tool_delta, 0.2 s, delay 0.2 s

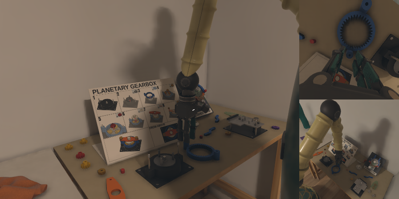R 141 372 800, 0 100 1, -65 1 -76, 33. Base. Camera 431, -1 26 97, 100 3 0

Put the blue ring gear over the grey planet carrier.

R501500521500500500500 B500500500
